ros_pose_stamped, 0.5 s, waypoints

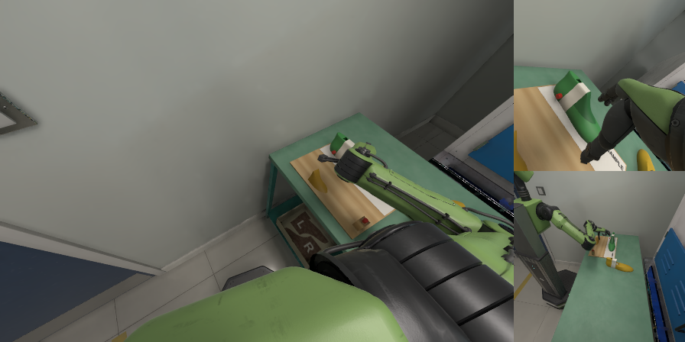R 379 -471 122, 6 -33 -94, 54 -78 31, 96, tips 15 -9 124, 24 103 125, 6 102 125, -10 41 66. Base. Camera 117 -23 650, 53 -18 -83, -31 -95 0
pose: {position: {x: 0.3792, y: -0.4709, z: 0.1223}, orientation: {x: 0.944, y: 0.284, z: -0.021, w: 0.169}}
gripper: {position: 0.0960}
thumb: {thumb_x: 0.0153, thumb_y: -0.0089, thumb_z: 0.1237}
index: {index_x: 0.0242, index_y: 0.1026, index_z: 0.1254}
middle: {middle_x: 0.0061, middle_y: 0.1023, middle_z: 0.1250}
ring: {ring_x: -0.0101, ring_y: 0.0405, ring_z: 0.0660}
base: {forward: 0.0000, left: 0.0000, turn_left: 0.000}

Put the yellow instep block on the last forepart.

pose: {position: {x: 0.3818, y: -0.4586, z: 0.1225}, orientation: {x: 0.950, y: 0.271, z: -0.001, w: 0.154}}
index: {index_x: 0.0241, index_y: 0.1026, index_z: 0.1255}
middle: {middle_x: 0.0061, middle_y: 0.1029, middle_z: 0.1248}
ring: {ring_x: -0.0100, ring_y: 0.0405, ring_z: 0.0654}
